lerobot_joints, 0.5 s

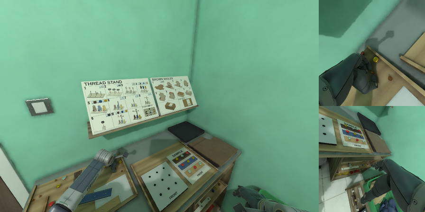R joints 93 15 -55 135 22 -102 -4, 345 -363 107, 5 -4 -100, 95 -31 6, 96, tips 15 -12 123, 21 106 124, 4 106 125, -13 107 122, -28 104 102. L joints 25 55 -54 58 22 -64 33, 683 230 7, 0 0 -100, -98 -20 0, 10, tips 18 -29 107, 18 -65 108, 6 -43 75, -10 -40 66, -21 -39 60. Torso joints 533. Base. Camera 126 -10 636, 94 -10 -34, -10 -99 0
{"right_j1.pos": 92.8, "right_j2.pos": 15.0, "right_j3.pos": -55.2, "right_j4.pos": 135.0, "right_j5.pos": 22.0, "right_j6.pos": -101.6, "right_j7.pos": -3.9, "right_grip.pos": 100, "right_thumb_x.pos": 15.0, "right_thumb_y.pos": -12.0, "right_thumb_z.pos": 123.1, "right_index_x.pos": 21.1, "right_index_y.pos": 105.6, "right_index_z.pos": 124.2, "right_middle_x.pos": 4.0, "right_middle_y.pos": 106.3, "right_middle_z.pos": 125.3, "right_ring_x.pos": -12.5, "right_ring_y.pos": 106.7, "right_ring_z.pos": 121.6, "right_little_x.pos": -28.1, "right_little_y.pos": 104.4, "right_little_z.pos": 102.2, "left_j1.pos": 25.4, "left_j2.pos": 54.8, "left_j3.pos": -53.9, "left_j4.pos": 57.9, "left_j5.pos": 22.4, "left_j6.pos": -63.7, "left_j7.pos": 33.0, "left_grip.pos": 10, "left_thumb_x.pos": 17.6, "left_thumb_y.pos": -29.1, "left_thumb_z.pos": 106.7, "left_index_x.pos": 17.9, "left_index_y.pos": -64.5, "left_index_z.pos": 107.7, "left_middle_x.pos": 6.2, "left_middle_y.pos": -43.3, "left_middle_z.pos": 74.7, "left_ring_x.pos": -9.8, "left_ring_y.pos": -40.2, "left_ring_z.pos": 66.2, "left_little_x.pos": -21.4, "left_little_y.pos": -39.0, "left_little_z.pos": 59.9, "t1.pos": 532.8, "forward.pos": 0.0, "left.pos": 0.0, "turn_left.pos": 0.0}

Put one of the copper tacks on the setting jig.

{"right_j1.pos": 92.7, "right_j2.pos": 15.1, "right_j3.pos": -55.3, "right_j4.pos": 134.9, "right_j5.pos": 21.9, "right_j6.pos": -101.5, "right_j7.pos": -3.7, "right_grip.pos": 100, "right_thumb_x.pos": 14.9, "right_thumb_y.pos": -12.0, "right_thumb_z.pos": 123.1, "right_index_x.pos": 21.1, "right_index_y.pos": 105.6, "right_index_z.pos": 124.3, "right_middle_x.pos": 3.9, "right_middle_y.pos": 106.3, "right_middle_z.pos": 125.3, "right_ring_x.pos": -12.6, "right_ring_y.pos": 106.7, "right_ring_z.pos": 121.6, "right_little_x.pos": -28.2, "right_little_y.pos": 104.3, "right_little_z.pos": 102.2, "left_j1.pos": 25.1, "left_j2.pos": 54.2, "left_j3.pos": -54.0, "left_j4.pos": 56.8, "left_j5.pos": 22.0, "left_j6.pos": -62.3, "left_j7.pos": 32.9, "left_grip.pos": 11, "left_thumb_x.pos": 17.7, "left_thumb_y.pos": -29.4, "left_thumb_z.pos": 106.9, "left_index_x.pos": 17.9, "left_index_y.pos": -64.7, "left_index_z.pos": 107.8, "left_middle_x.pos": 6.2, "left_middle_y.pos": -43.3, "left_middle_z.pos": 74.9, "left_ring_x.pos": -10.0, "left_ring_y.pos": -40.0, "left_ring_z.pos": 65.9, "left_little_x.pos": -21.2, "left_little_y.pos": -38.9, "left_little_z.pos": 59.9, "t1.pos": 532.8, "forward.pos": 0.0, "left.pos": 0.0, "turn_left.pos": 0.0}
